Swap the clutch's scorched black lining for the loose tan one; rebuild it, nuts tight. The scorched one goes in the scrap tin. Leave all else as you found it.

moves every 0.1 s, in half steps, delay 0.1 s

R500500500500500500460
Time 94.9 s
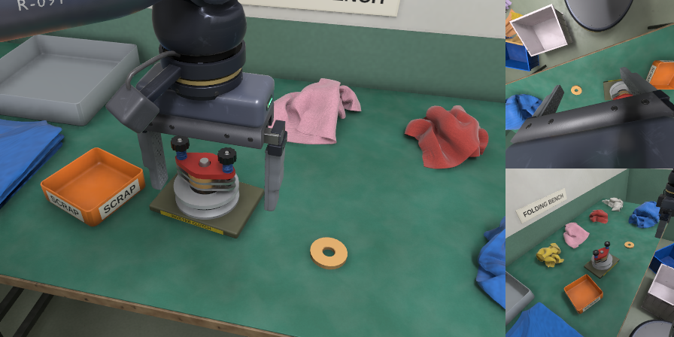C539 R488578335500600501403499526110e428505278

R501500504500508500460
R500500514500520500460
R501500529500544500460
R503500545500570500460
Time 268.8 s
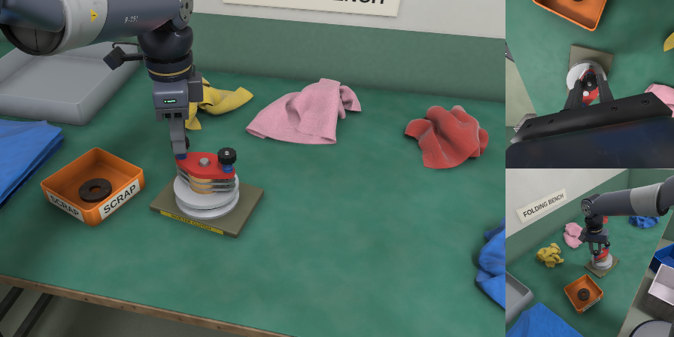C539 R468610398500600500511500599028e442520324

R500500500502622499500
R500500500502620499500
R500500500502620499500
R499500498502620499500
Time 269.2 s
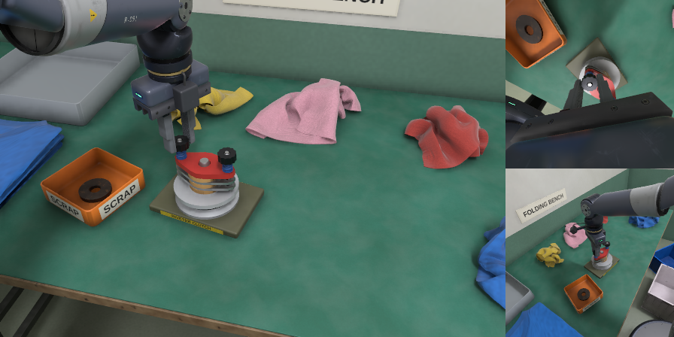C539 R467610398500600500584500554028e442520324

R499500498500614500500
R500498497500574500500
R500498497500530500500
hold
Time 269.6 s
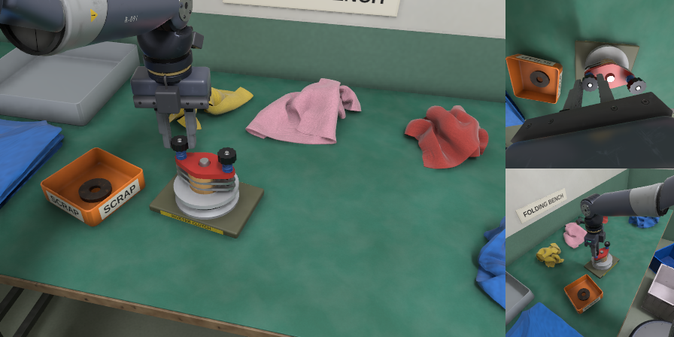C539 R468610398500600500600500491028e442520324

hold
R499498498500500500514
hold
hold
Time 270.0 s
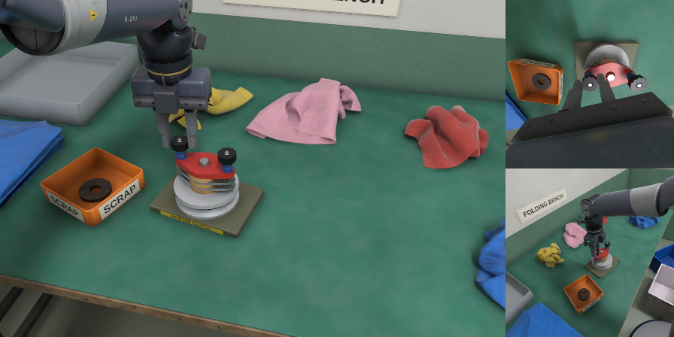C539 R467610398500600500600500491040e442520324

hold
R500498497500498500500
R500488497500486500500
R500474497500470500500
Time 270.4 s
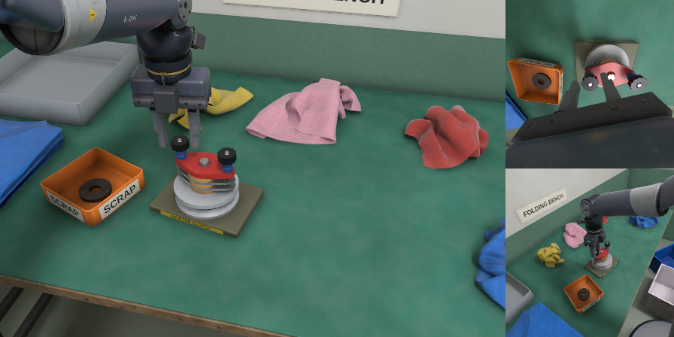C539 R467609398500600500600500495042e442520324

R509462496500446500500
R519458489500426500500
R542470480500412500500
R561488471498406501500
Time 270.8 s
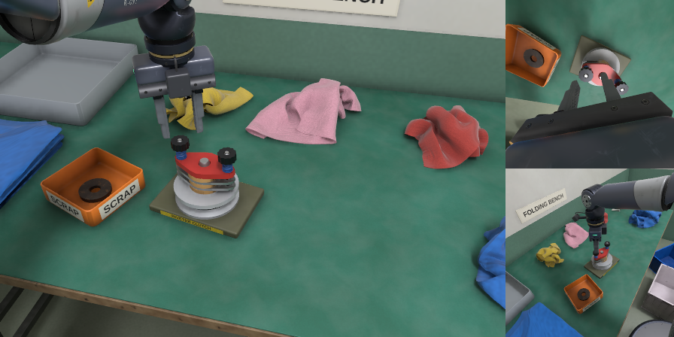C539 R472601396500600500590500544042e443518321

R573498468498400501500
R568504468500402500500
R551522476500406500500
R527538486498416501500
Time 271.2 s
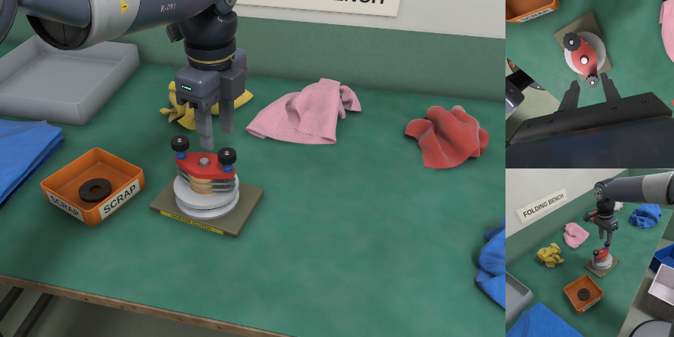C539 R486603390500600500537500593042e448519319

R510538493500436500500
R503528498500458500500
R499514498500478500500
R499504498500492500460
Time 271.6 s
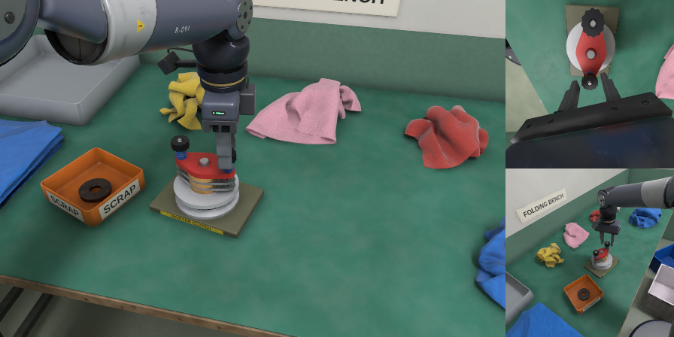C539 R487610389500600500503500600042e450520321

R499498498500500500460
R499498498500502500460
R500500500500500500468
hold
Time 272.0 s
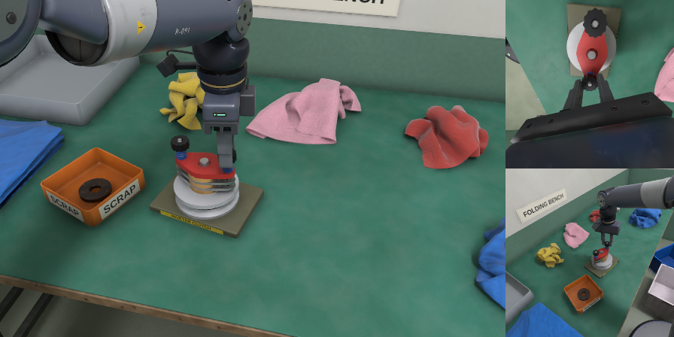C539 R487610389500600500503500600028e450520321

hold
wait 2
R500500500502550499500
R500500500502600499500
R500500500500618500500
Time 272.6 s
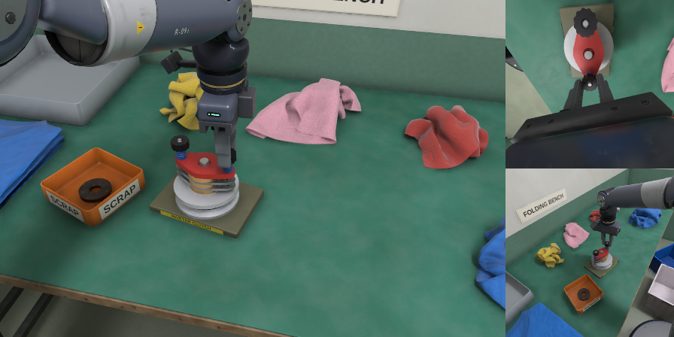C539 R487610389500600500537500593028e450520321

R500500500500622500500
R502500499502624499500
R500500497502624499500
R500500497502620499500
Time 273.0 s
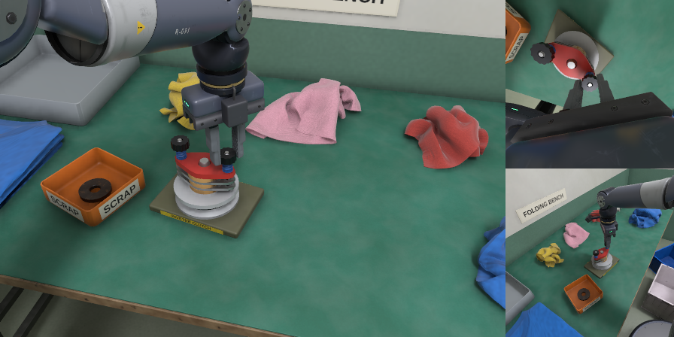C539 R487610389500600500596500529029e450520321

R499498498500612500500
R499498498500574500500
hold
R499498498500506500500
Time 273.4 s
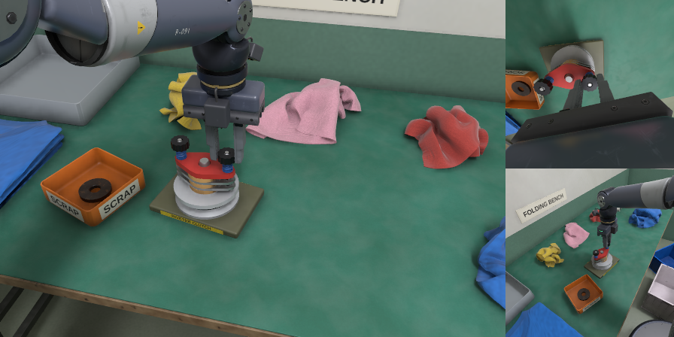C539 R487610389500600500597500477028e450520321

hold
R499498498500500500532
hold
hold
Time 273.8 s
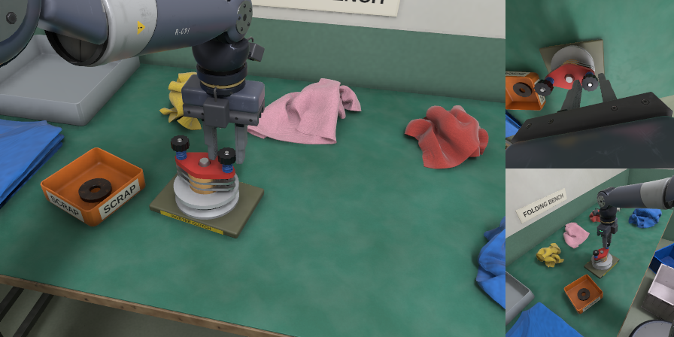C539 R487610389500600500597500476043e450520321

hold
hold
hold
hold
R502488499
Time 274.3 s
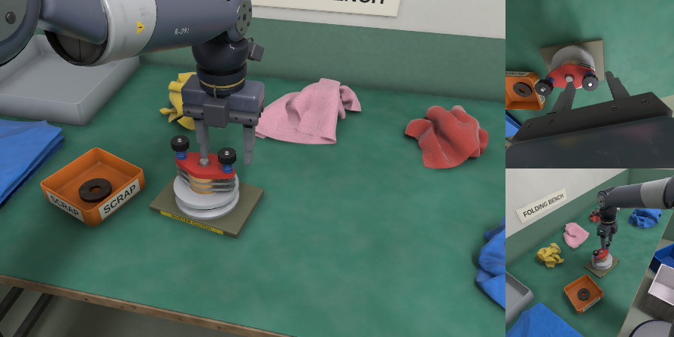C539 R487610389500600500597500476060e450520321

R500474497
R499450496
R495430493500500500540
R491420484500500500540
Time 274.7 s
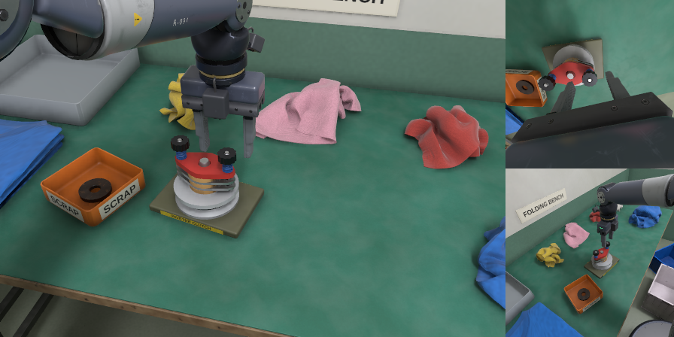C539 R487602389500600500597500476060e448518318

R485418472500500500540
R480424462500502500540
R479436461
R484454470
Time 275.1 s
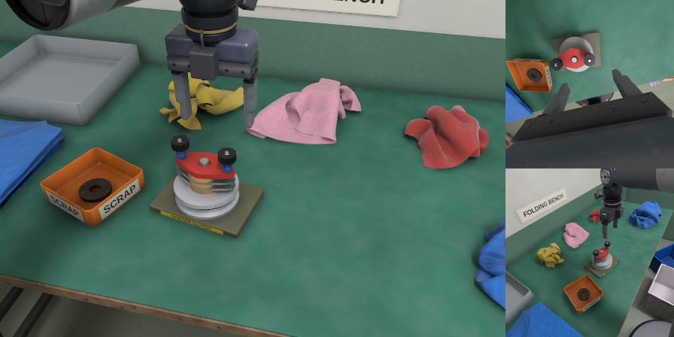C539 R484585383500600500597500476092e443513309

R490472480
R496488491
hold
hold
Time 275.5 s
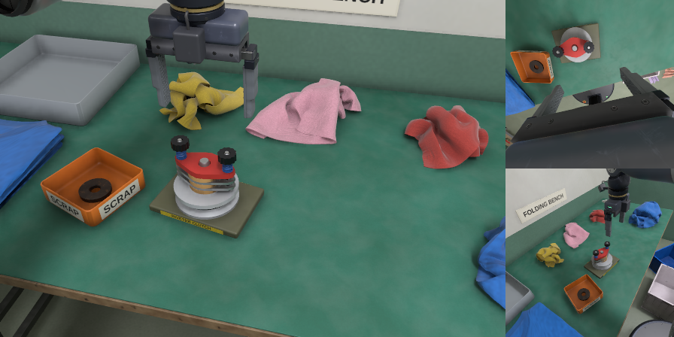C539 R482580380500600500597500476110e442512306

hold
hold
hold
hold
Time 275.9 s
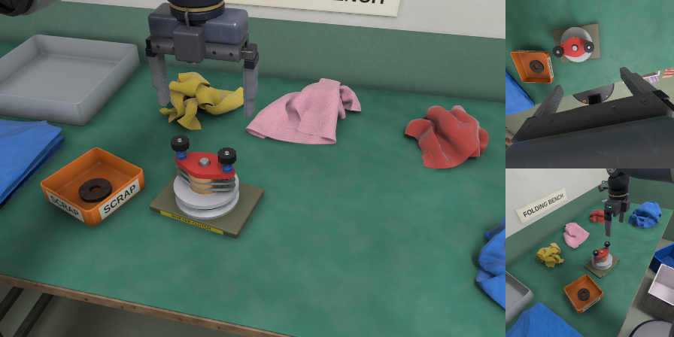C539 R482580380500600500597500476110e442512307

hold
hold
hold
hold
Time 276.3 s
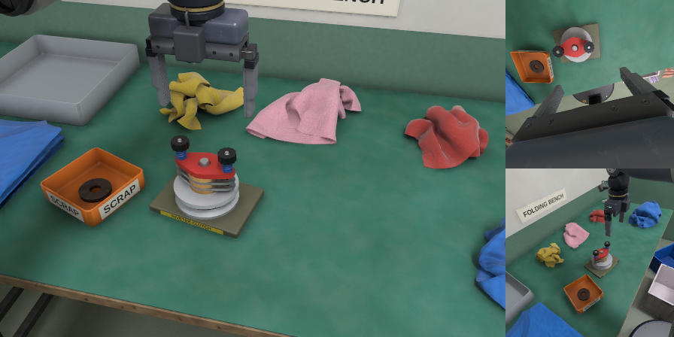C539 R482580380500600500597500476110e442512307

done
